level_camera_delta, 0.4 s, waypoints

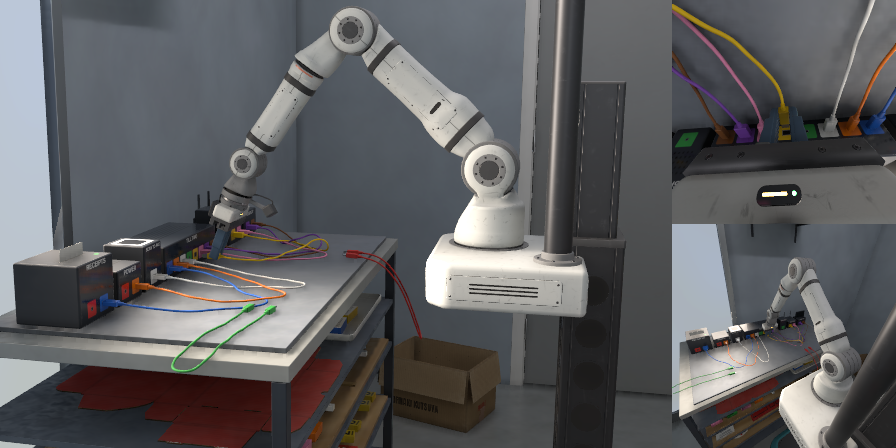R -272 392 1879, -35 93 8, -22 0 -98, 14. Base. Camera 434, 0 17 99, 100 0 0

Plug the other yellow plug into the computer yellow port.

R483500503500500500486 B500500500
